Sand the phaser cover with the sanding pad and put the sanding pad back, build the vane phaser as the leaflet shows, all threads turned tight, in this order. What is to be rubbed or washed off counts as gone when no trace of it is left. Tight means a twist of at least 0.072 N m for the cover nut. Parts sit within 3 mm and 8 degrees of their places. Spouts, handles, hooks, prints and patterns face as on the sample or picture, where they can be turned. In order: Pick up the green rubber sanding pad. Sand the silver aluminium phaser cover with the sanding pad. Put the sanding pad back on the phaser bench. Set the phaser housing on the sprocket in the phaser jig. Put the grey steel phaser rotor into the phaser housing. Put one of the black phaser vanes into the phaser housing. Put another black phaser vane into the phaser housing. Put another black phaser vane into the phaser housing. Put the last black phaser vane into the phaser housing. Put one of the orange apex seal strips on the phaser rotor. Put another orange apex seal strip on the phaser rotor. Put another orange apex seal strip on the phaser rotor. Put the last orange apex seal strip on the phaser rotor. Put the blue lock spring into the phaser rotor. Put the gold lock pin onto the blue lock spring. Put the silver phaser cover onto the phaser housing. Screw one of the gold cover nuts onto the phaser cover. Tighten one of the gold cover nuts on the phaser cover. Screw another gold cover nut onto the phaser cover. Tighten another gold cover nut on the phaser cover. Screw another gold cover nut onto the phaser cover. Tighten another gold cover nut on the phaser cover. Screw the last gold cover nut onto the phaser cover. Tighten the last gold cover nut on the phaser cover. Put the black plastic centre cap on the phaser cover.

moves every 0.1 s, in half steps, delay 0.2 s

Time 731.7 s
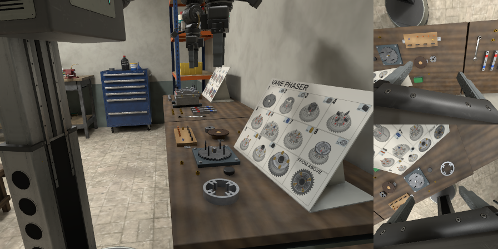C516 R520506408500600500482500402110e495393369 L507512526500600500519500598110e479405566

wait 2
L501500504
L504502511499498498500
L508506518499496496500
L512510528497496497500
L512512534496496495500
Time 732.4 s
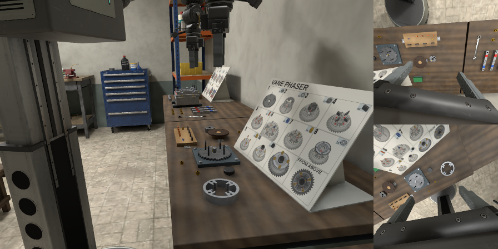C516 R520507408500600500482500402110e495393369 L508513528501600500518500598110e478406566

L512518540496496495500
L512524540494496496500
L512532542492496496500
L512542540492496496500e462560530
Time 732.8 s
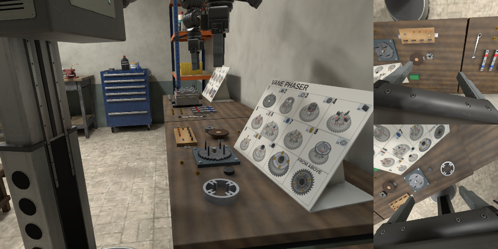C516 R520507409500600500482500402110e495393369 L510516535504600497515503599110e471412572

L510552537490500497500e467574526
L509560526490502497500e472586522
L508570516489506498500e480592515
L510580503487510498500e491600510
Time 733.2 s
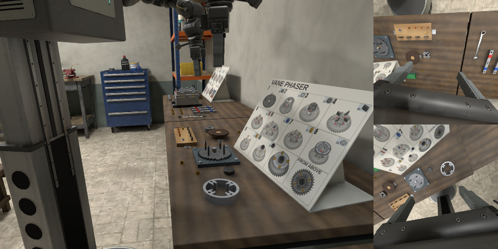C516 R520507409500600500482500402110e495393369 L513525543506599490514509599110e464423577

R499500498 L514586487487516500500
L521590469487520500500
L523592456488526502500e535600479
L531588443489532499500e547592469
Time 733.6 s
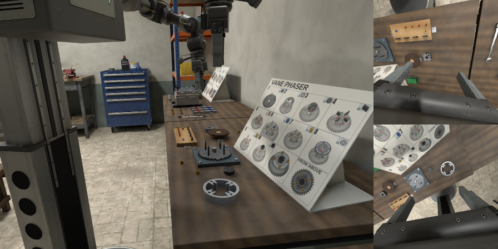C516 R520506409500600500482500402110e495393369 L515541542505598480523518596110e461443579

L540578431490538497500e562582460
L541572423493540498500e570576451
L551560421497544497500e581564441
L557550419499548496500e589548434
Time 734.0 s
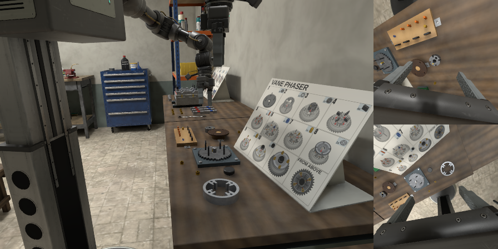C516 R520507409500600500482500402110e495393369 L522559530499596472544526586110e471463573

L563536424502550493500e592532428
L566524429506550492500e591518427
L570510438509550490500e587502426
L571500448511548490500e584490425
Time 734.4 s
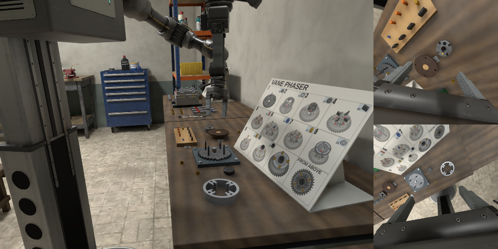C516 R520506409500600500482500402110e495393369 L534569514493596472571524566110e488474560

L574488456513546489500e577478427
L573480467515542489500e571476429
L570474476515538489500e561470437
L566470482515534489500e551466445
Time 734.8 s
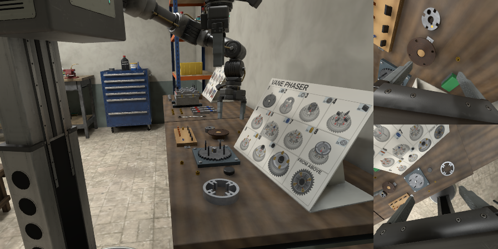C516 R520507408500600500482500402110e495393369 L548568504492598483591514540110e505472545

L561466486514528491500e542464450
L554468490514524491500e537470454
L546470493512520492500e528474463
L533476497509514495500e520480472
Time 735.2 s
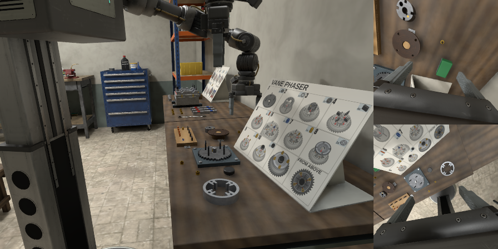C516 R520507408500600500482500402110e495393369 L562562501496600494598505519110e516466533

L521484499505510496500
L510492499
L504498499502502499500
hold
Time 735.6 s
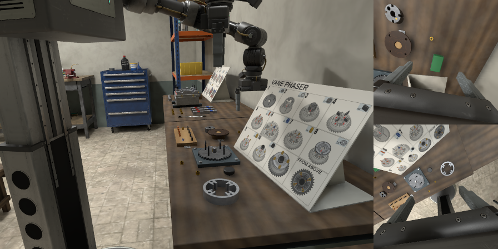C516 R520507408500600500482500402110e495393369 L568558500500600499600500509110e521461527

hold
hold
L499508498500500500460
L500518494500500500460
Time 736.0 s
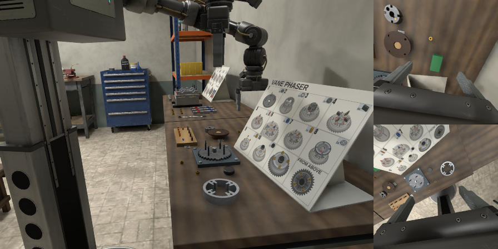C516 R520507408500600500482500402110e495393369 L568558500500600500600500509110e521461526

L502538487500500500460
L504554480502498499460
L504564475502500499469
L506560475499500498500
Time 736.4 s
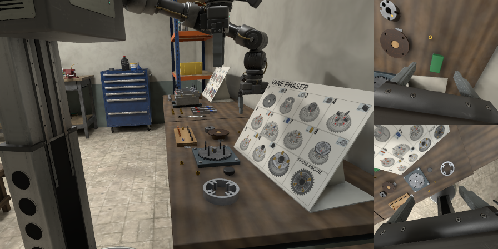C516 R520506409500600500482500402110e495393369 L568563498500600500600500509086e521463524

L505546484
L502530493
hold
L498504501
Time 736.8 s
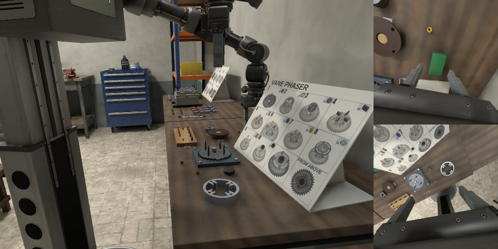C516 R520507408500600500482500402110e495393369 L570574494500600500600500509062e522471515

hold
hold
hold
L502506499500498500500
L504514501
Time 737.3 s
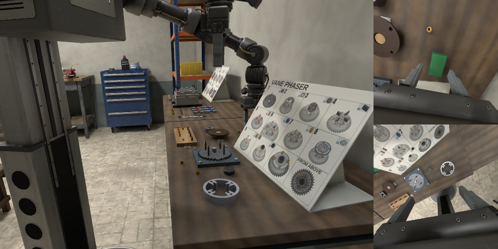C516 R520507408500600500482500402110e495393369 L569575494500600500600500509062e522473515

L504526501501498502500
L504532501
L502530499
L500522500
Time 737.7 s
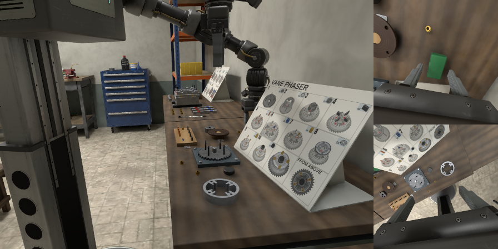C516 R520506409500600500482500402110e495393369 L570578494500600500599500511062e522474511

L500510500
hold
hold
L500500500500498500460
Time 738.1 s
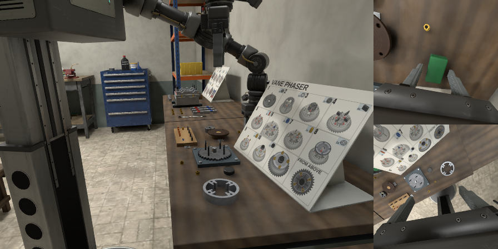C516 R520507408500600500482500402110e495393369 L570582494500600500599500511062e522478507

L499500498500498500460
L499500498500500500460
L498500501500500500460
L498500501500500500460
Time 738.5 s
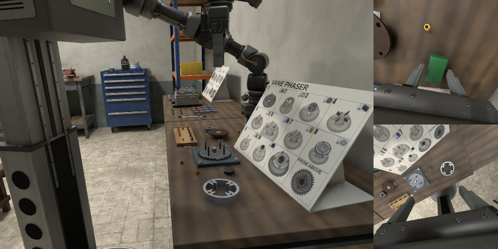C516 R520507408500600500482500402110e495393369 L570582494500600500599500512048e522478507

L500500500500500500490
L500500500500500500490
L500500500500500500490
hold
hold
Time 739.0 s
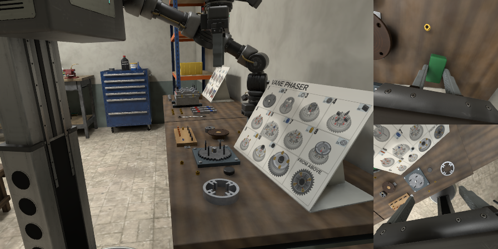C516 R520507408500600500482500402110e495393369 L570582494500600500599500511038e522478507

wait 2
L500492500
L498482501
L489464499
L475450500
L448448501e487460587
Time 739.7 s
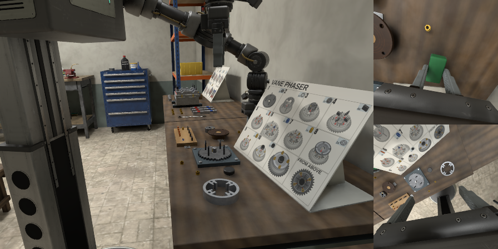C516 R520507408500600500482500402110e495393369 L570580494500600500599500511038e522477508

L422458501
L401474500
L396488500
L396498500
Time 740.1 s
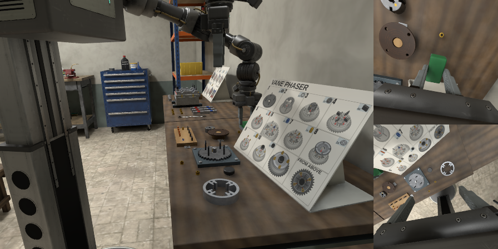C516 R520507408500600500482500402110e495393369 L559571494500600500599500512038e519470525

L404500499
L421506497
L441512499
L466518499
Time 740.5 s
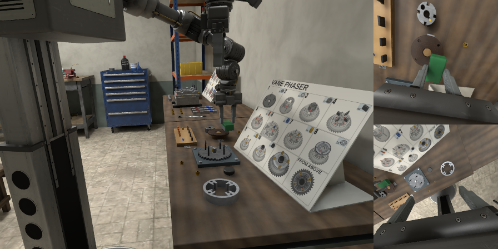C516 R520506409500600500482500402110e495393369 L538570494500600500599500512038e512470538

L485518501
L496512499
hold
hold
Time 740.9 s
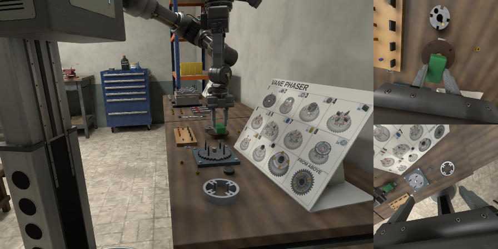C516 R520506408500600500482500402110e495393369 L532574495500600500599500512038e509473541

hold
L502504499
L503508501
L503512501500502500500
L503510501
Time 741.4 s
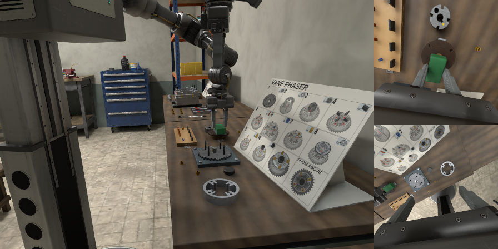C516 R520506408500600500482500402110e495393369 L532574494500600500599500512038e509473541

L501506502
L501506502
hold
hold
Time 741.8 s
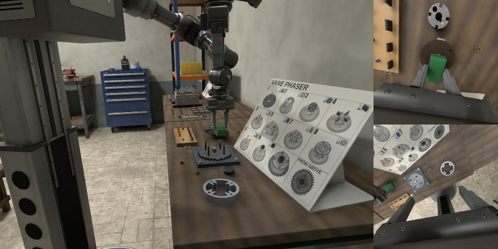C516 R520506408500600500482500402110e495393369 L533575495500600500599500511038e508474540

L509508508
L526508521
L529508536
L519508550501500497500
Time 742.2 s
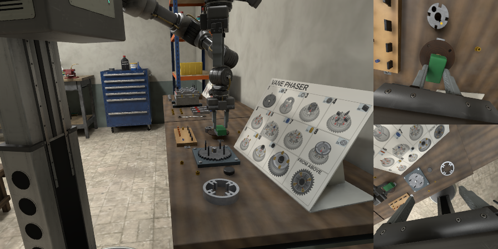C516 R520506408500600500482500402110e495393369 L533575495499600500599501511038e509474540

L494508551
L468508543
L453508522
L449508498
